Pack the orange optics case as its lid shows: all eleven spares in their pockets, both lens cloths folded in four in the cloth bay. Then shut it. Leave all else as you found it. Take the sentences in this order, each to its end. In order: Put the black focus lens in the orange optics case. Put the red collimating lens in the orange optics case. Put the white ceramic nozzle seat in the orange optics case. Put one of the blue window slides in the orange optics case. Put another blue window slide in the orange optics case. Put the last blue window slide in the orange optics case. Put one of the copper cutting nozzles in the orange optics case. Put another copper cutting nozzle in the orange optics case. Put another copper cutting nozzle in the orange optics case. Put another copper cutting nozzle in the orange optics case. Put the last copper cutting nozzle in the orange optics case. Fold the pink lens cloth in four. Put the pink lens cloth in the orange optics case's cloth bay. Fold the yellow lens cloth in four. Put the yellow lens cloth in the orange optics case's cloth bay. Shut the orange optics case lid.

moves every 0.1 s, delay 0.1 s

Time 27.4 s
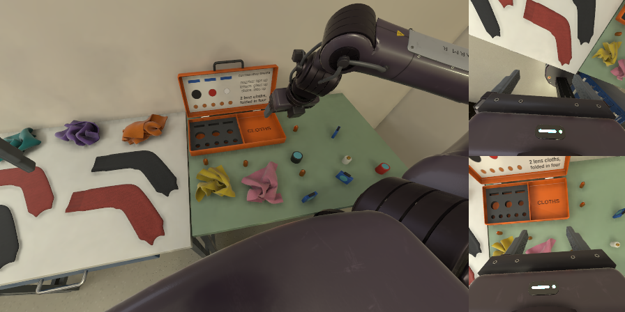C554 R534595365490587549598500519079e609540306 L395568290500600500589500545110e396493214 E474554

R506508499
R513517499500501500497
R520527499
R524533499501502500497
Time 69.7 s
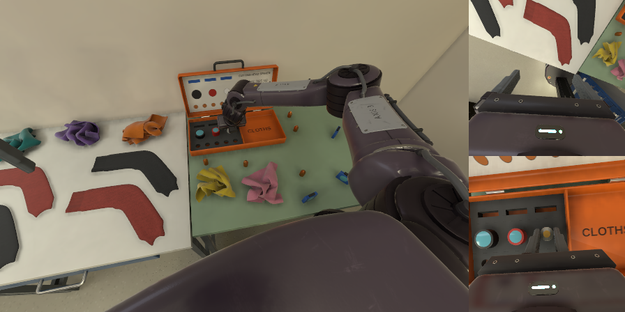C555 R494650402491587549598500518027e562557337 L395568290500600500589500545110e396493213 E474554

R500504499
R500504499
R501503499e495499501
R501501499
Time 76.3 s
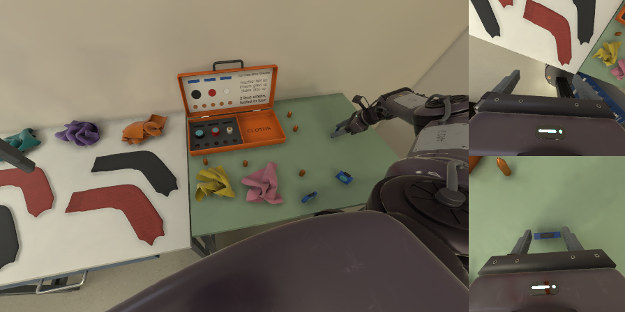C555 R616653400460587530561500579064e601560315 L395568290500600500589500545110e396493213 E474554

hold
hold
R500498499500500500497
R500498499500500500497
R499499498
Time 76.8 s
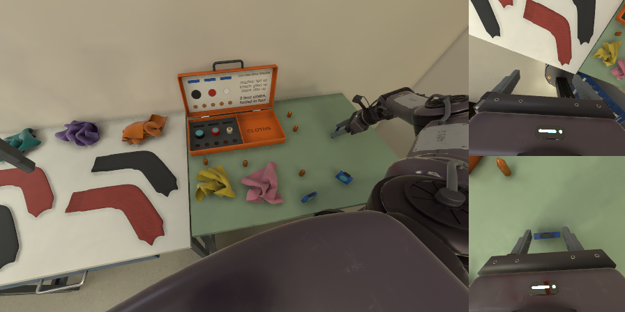C555 R616653400460587531561500579064e601560316 L395568290500600500589500545110e396493214 E474554

hold
R499498498500500500497
hold
R499499499500500500497
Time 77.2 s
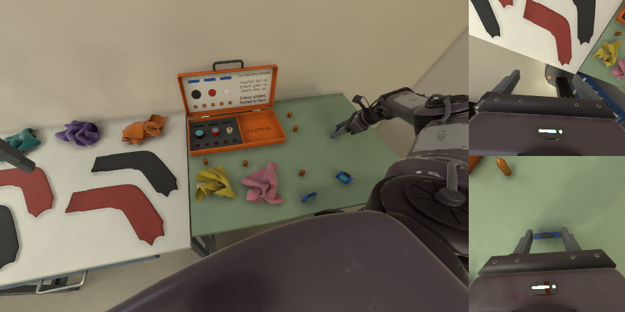C555 R616653400460587530561500579058e601560316 L395568290500600500589500545110e396493214 E474554

hold
R499498498500500500497
hold
R500498498500500500497
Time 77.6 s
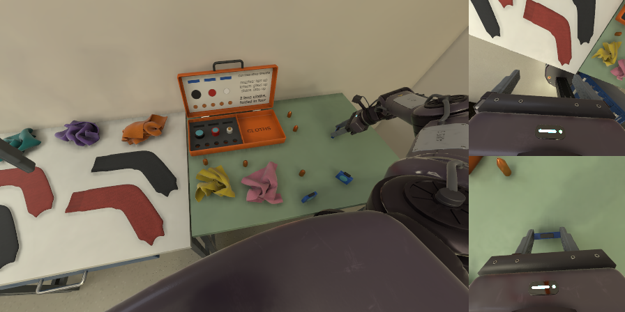C555 R616653400460587530561500579052e601560316 L395568290500600500589500545110e396493213 E474554

hold
R499499499500500500497
hold
R499499499501500500497
R499499498501500500497
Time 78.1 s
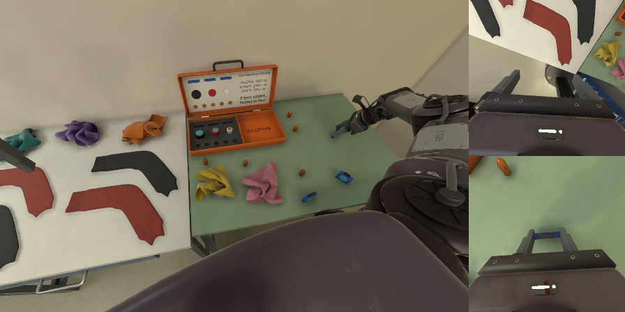C554 R616653400460587530561500579050e601560316 L395568290500600500589500545110e396493214 E474554

R500499498500500500497
R500499498500500500497
R499499499500500500497
R499499499500500500497
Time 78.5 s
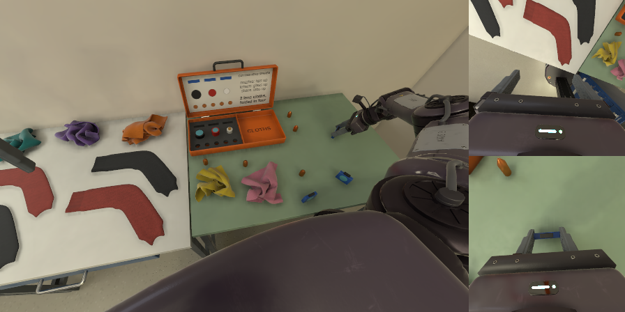C555 R616653400460586531561500579050e601560315 L395568290500600500589500545110e396493214 E474554

R499499499500500499497
R499499499500500499497
R499499498500500500497
R499497498500500500497
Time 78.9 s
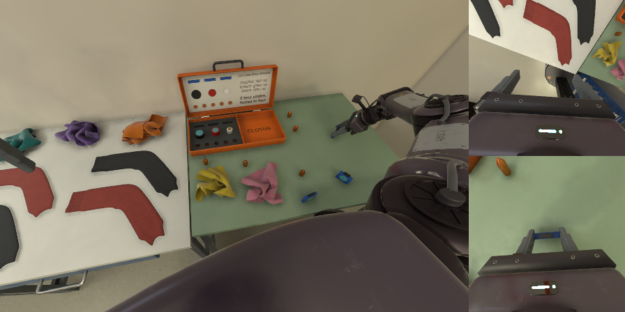C555 R616653400460587530561500579050e601560316 L395568290500600500589500545110e396493214 E474554

R499491499500501500497
R498482499501502500497
R497471499501503500497
R493465499500504500500
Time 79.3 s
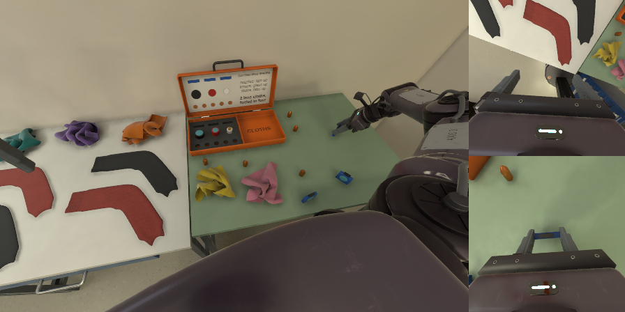C555 R615646400461586532563499578050e604555313 L395568290500600500589500545110e395493213 E474554

R481469500500506500500
R468476501500508500497
R458486501499508500500
R454494502500508501500
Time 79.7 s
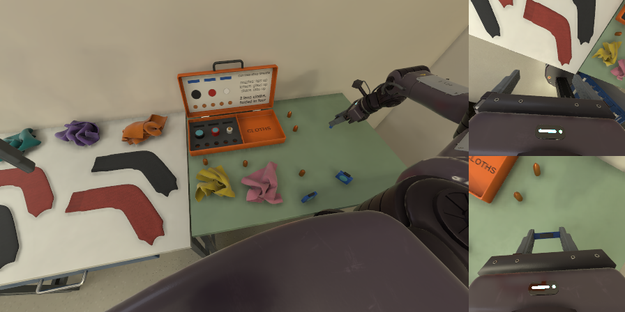C554 R603637401465587535571500570050e610551305 L395568290500600500589500545110e395493214 E474554

R452497503500509501500
R452497503500509500500
R452497502500508500500
R452497502501508500500
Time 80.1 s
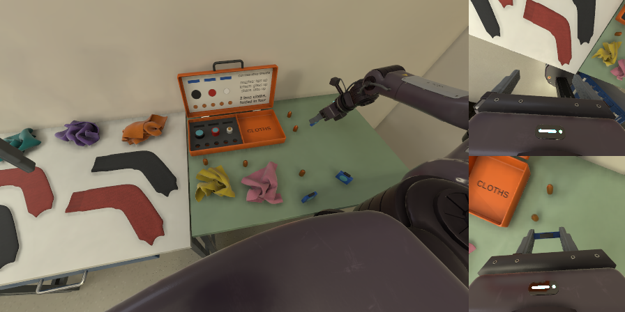C555 R584636402470587539579500561050e611551303 L395568290500600500589500545110e396493214 E474554

R452498502501508500500
R453498502500509501500
R453499503500509501500
R453499504500508500500e483497524
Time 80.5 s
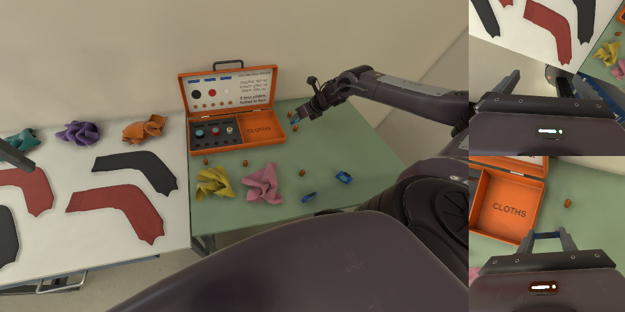C555 R563636404475587543587500550050e609551307 L395568290500600500589500545110e396493214 E474554

R454499505500507499500e480497525
R456499505501506500500e478498526
R458500504500506500500
R458499505500505500500
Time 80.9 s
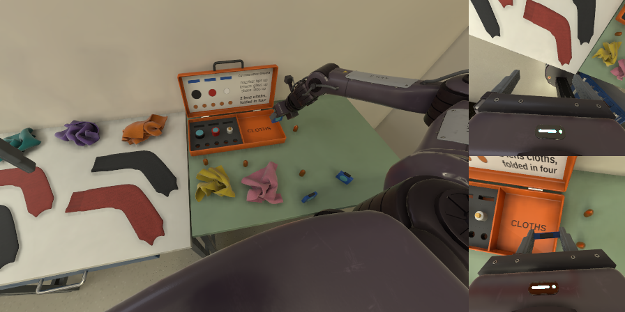C555 R544636407479586546591500541050e601550317 L395568290500600500589500545110e396493213 E474554

R458501505500505500497
R459501506501505500497
R459501506500505500497
R459501507500505500497
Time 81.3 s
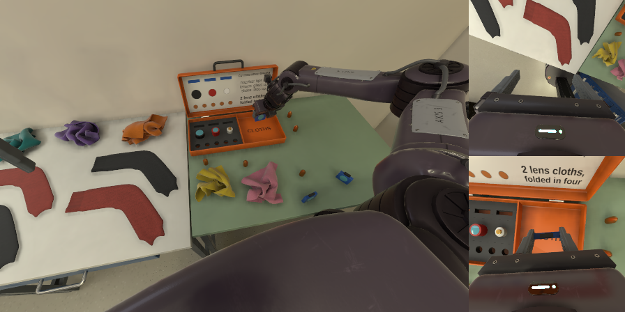C555 R525637410483587547594500533050e589550326 L395568290500600500589500545110e396493213 E474554

R458501507501505500497
R459502506500505500497
R458500506500505500500
R459501506500505500497
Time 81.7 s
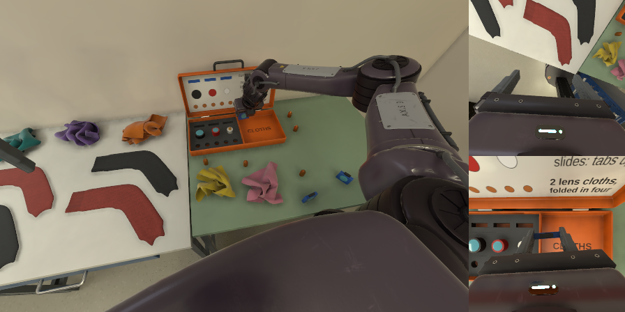C555 R507638413487587548597500526050e574552334 L395568290500600500589500545110e396493213 E474554

R463504506500505500500
R469506505501505500497
R482507502501503500497
R494508500500500500497
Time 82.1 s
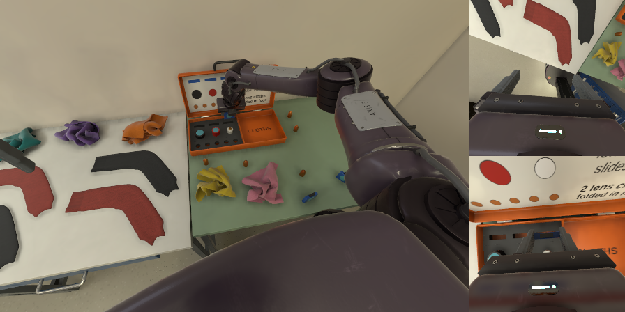C555 R492641416491587549598500519050e556555338 L395568290500600500589500545110e397493213 E474554

R500507500
R500508500
R500509500501500500497
R501508499501500500497
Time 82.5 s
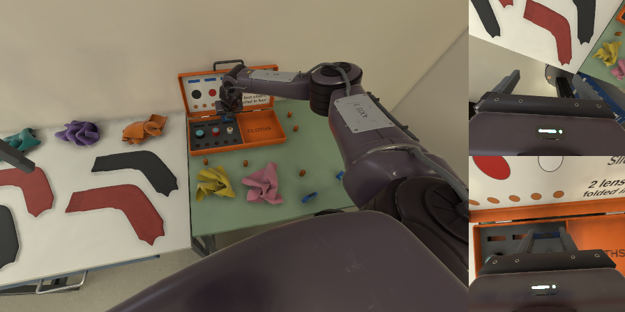C555 R490645417490586549598500519050e552558339 L395568290500600500589500545110e396493213 E474554

R500506499500500500497
R500504499500500500497
R501502499500500500497
R501500499500500500497
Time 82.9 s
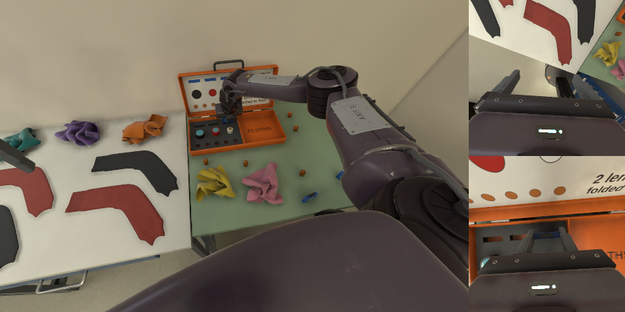C555 R491648417491586549598500519050e552559338 L395568290500600500589500545110e396493213 E474554

R500498499500500500497
R501498499500500500497
hold
R501499498
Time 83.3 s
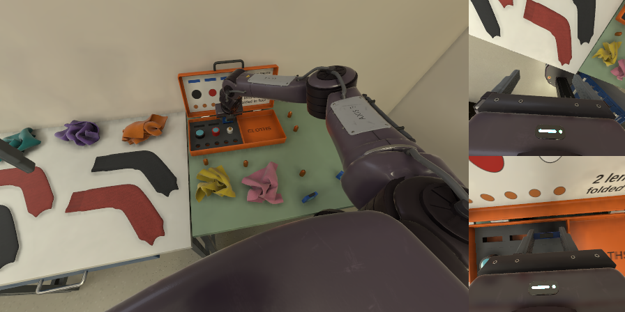C555 R491648417491587549598500519050e552559338 L395568290500600500589500545110e396493213 E474554

R500499498500500500497e495498500
R501499499
R501499499500500500497
R502500499
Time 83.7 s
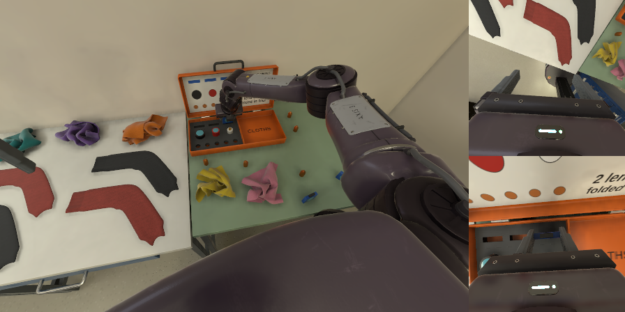C555 R491648417491587549598500519050e551558339 L395568290500600500589500545110e396493213 E474554

R502501499
R502502499
R501504499500500500497
R500504499500500500497
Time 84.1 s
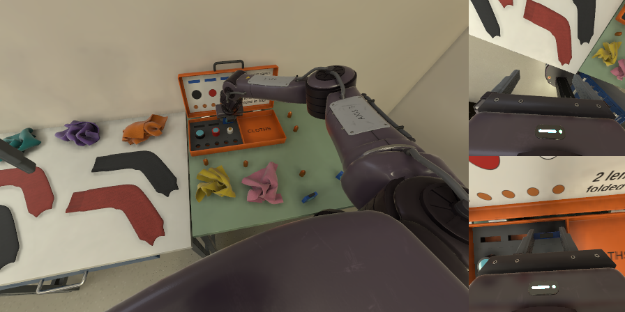C555 R491649417491587549598500519050e551559338 L395568290500600500589500545110e396494213 E474554

R500504498501500500497
R501504498
R501503499
R501502499
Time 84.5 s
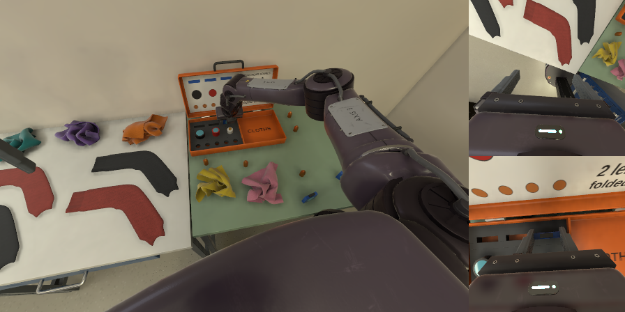C555 R491652417491586550598500519050e551560338 L395568290500600500589500545110e396494213 E474554

R500501499
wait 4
R501500499500500500510
R501500499500500500508
hold
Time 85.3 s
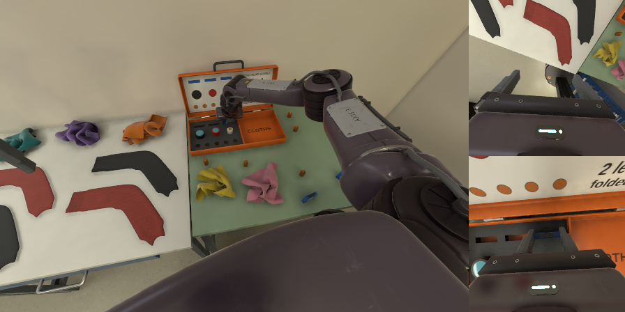C555 R491652417491586550598500519050e550561338 L395568290500600500589500545110e396494213 E474554

hold
hold
hold
hold
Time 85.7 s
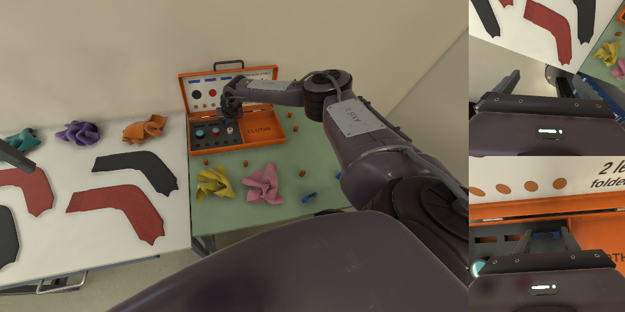C555 R491653417491586549598500519058e550561338 L395568290500600500589500545110e396494213 E474554

hold
hold
hold
R502499499
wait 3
R501490499
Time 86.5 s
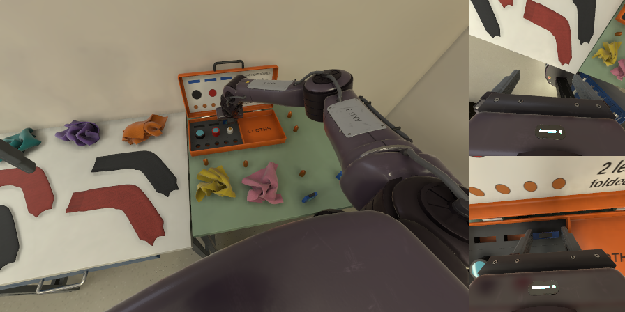C555 R491653417491586549598500519058e551561338 L395568290500600500589500545110e396494213 E474554

R501481499
R502471498
R506466496500501500500
R518470489500504500500
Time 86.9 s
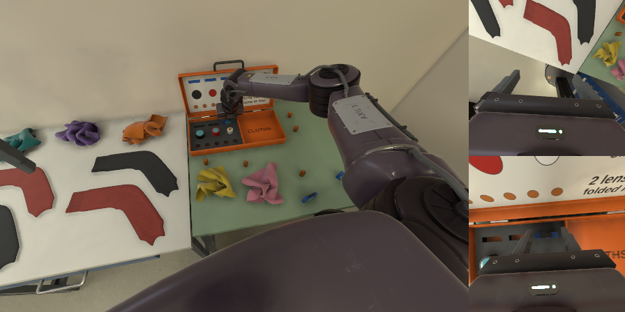C555 R492645417491586550598500519058e553557338 L395568290500600500589500545110e396493213 E474554

R531480482499507500500
R540490478499508500500
R544496476500509500500
R545499474500509500500e537496489
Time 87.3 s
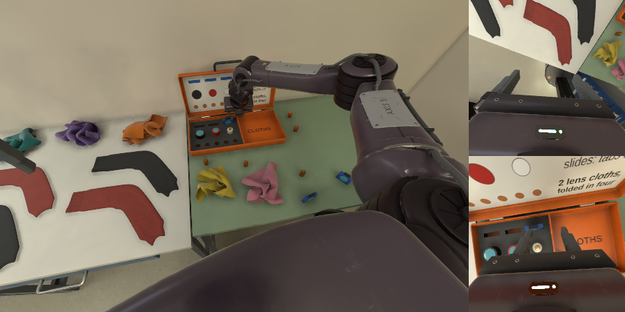C555 R506636409496587550600500508058e572552335 L395568290501600500589500545110e396494213 E474554

R544498474500509500500e534494487
R544498475500509500500
R544499475499509500500
R544499474499509500500
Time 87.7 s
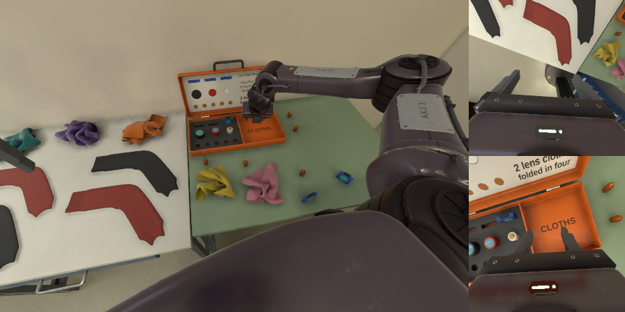C555 R523635399502586551600500496058e584550330 L395568290500600500589500545110e396493213 E474554

R544498474500509500500
R544499474500509500500
R544499474500509499500
R543499473500510499500
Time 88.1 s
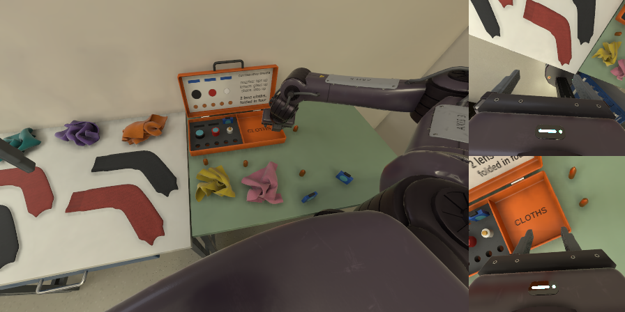C555 R545635387509587549598501481058e602550316 L395568290500600500589500545110e396493214 E474554

R542500473500510500500
R542502472500510500500
R541502470500510500503
R540502469499511500500
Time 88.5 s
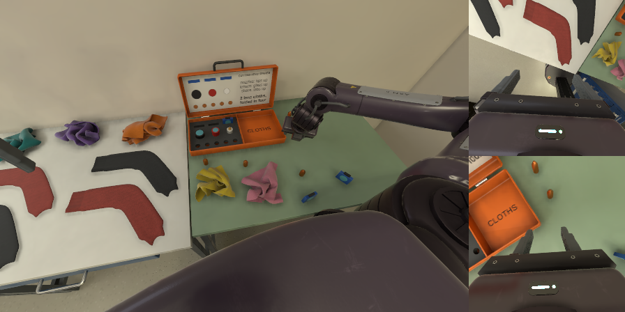C554 R564635375517586548594501466058e613551301 L395568290500600500589500545110e396493214 E474554

R540503469499513500505
R540505468500513499500e514501467
R539505467500512499500e513502464
R538505467500513500500e511502463
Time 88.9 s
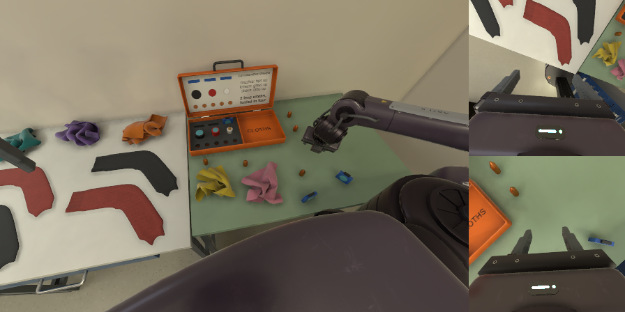C554 R581637361526587543586500449063e620551285 L395568290500600500589500545110e396493214 E474554

R539505466500513500504
R538505467500512500500
R536506467500512500500
R530504473500510500500
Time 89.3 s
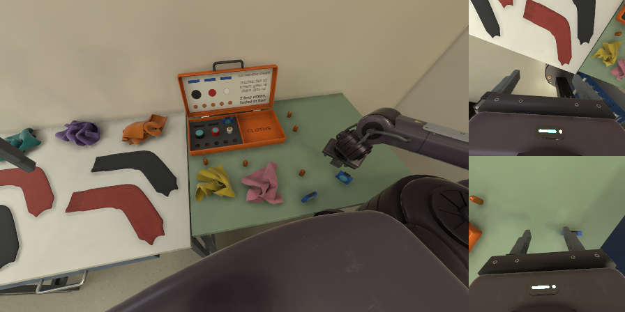C554 R596639349532587538576500435067e622550271 L395568290500600500589500545110e396493214 E474554

R521502481500507500500e500498479
R511501490e500501489
R503500496500501499500e500502499 Le500500501
hold
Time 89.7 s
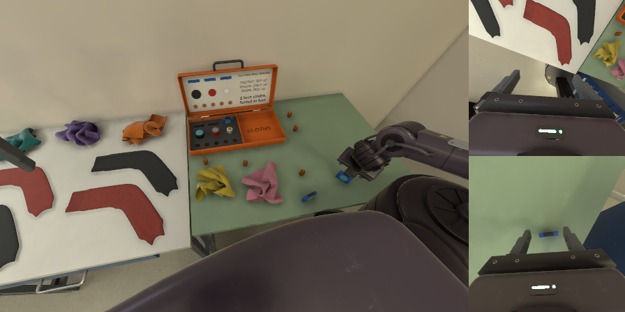C554 R606640341536587535568501427067e622548261 L395567290500600500589500545110e396493215 E474554

hold
R500508499
R501515499500499500497
R501518499
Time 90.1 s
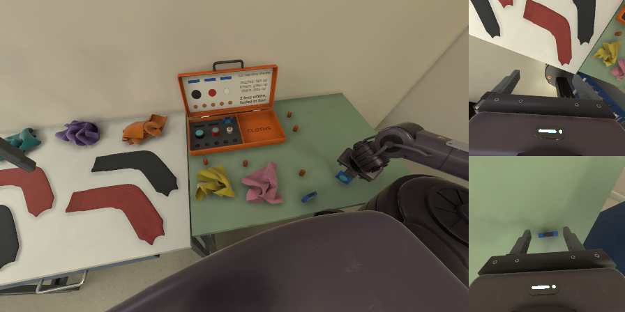C554 R606642341537586534568500427067e622549262 L395568290500600500589500545110e396493214 E474554

R501518499500498501500
R500518499
R500516498501499500500e501502506
R500509499
